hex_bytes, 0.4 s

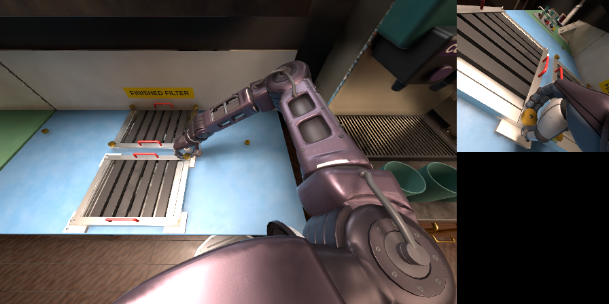R -174 528 336, 1 100 -1, -99 1 14, 28, tips 8 19 105, 21 58 105, 6 61 105, -9 35 47, -18 35 43. Base. Head -20 56. Camera 573, 0 83 56, 100 0 0

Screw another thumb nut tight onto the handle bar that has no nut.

7F28067F97E17E73EFA9E8228138017F68108018008008008017F184E80A7F0834800800800800800
